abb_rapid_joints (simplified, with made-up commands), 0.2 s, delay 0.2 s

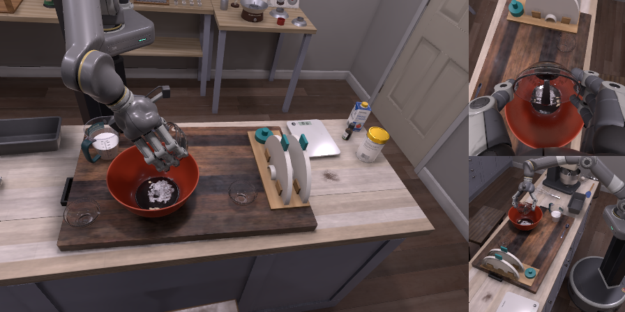R joints 33 47 4 67 8 84 -39, 721 -211 257, 25 49 -84, 89 -46 0, 112, tips 0 -70 176, 30 53 179, 0 66 178, -30 62 178. Torso joints 862. Base. Camera 1213 -575 852, -41 56 -72, 72 68 12
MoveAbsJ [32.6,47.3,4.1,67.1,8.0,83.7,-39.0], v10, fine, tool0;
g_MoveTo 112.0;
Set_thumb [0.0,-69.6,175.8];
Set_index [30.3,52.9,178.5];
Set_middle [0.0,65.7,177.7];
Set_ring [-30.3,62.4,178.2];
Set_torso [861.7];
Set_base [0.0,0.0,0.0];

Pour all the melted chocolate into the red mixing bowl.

MoveAbsJ [21.1,35.1,-2.7,82.9,-3.6,74.6,-29.6], v400, fine, tool0;
g_MoveTo 96.7;
Set_thumb [0.0,-48.3,176.6];
Set_index [30.3,48.7,178.4];
Set_middle [0.0,47.0,177.9];
Set_ring [-30.3,46.9,178.3];
